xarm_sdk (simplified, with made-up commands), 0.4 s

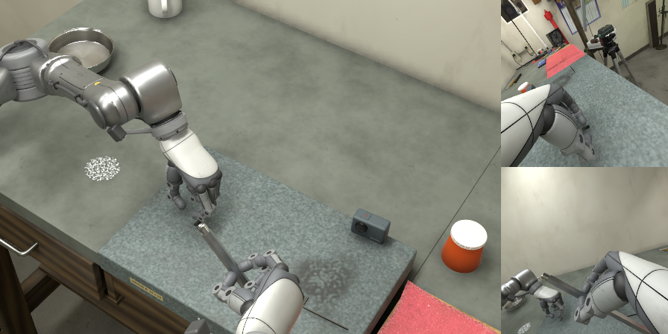R 664 -121 284, -31 80 -52, 86 47 22, 0, tips 18 40 123, 19 62 124, 7 49 69, -11 46 61. L 630 168 74, -9 -8 -99, -68 73 1, 7, tips 17 -34 122, 18 -68 124, 7 -47 80, -11 -44 72. Camera 565 -689 1092, 14 67 -73, 98 -18 2
right.set_servo_cartesian([663.8, -121.5, 284.0, 157.3, -56.0, 137.9])
right.set_gripper_position(0)
right.move_thumb(17.9, 40.5, 123.0)
right.move_index(19.0, 62.0, 124.1)
right.move_middle(7.2, 48.7, 68.8)
right.move_ring(-10.8, 46.4, 61.2)
left.set_servo_cartesian([630.0, 167.7, 74.2, 179.6, -7.0, -137.3])
left.set_gripper_position(56)
left.move_thumb(17.0, -34.2, 122.1)
left.move_index(18.3, -67.6, 123.9)
left.move_middle(6.7, -46.8, 80.5)
left.move_ring(-11.2, -43.7, 71.8)

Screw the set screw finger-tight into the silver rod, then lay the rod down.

right.set_servo_cartesian([663.8, -121.0, 284.1, 157.4, -56.0, 137.9])
right.move_thumb(20.9, 69.6, 105.9)
right.move_index(24.2, 36.1, 106.1)
right.move_middle(7.2, 48.7, 68.9)
right.move_ring(-10.8, 46.3, 60.4)
left.set_servo_cartesian([629.9, 167.8, 75.0, 179.5, -6.9, -137.2])
left.set_gripper_position(57)
left.move_thumb(16.7, -34.2, 122.1)
left.move_index(18.4, -67.5, 123.2)
left.move_middle(6.5, -47.2, 81.0)
left.move_ring(-11.2, -43.7, 71.9)
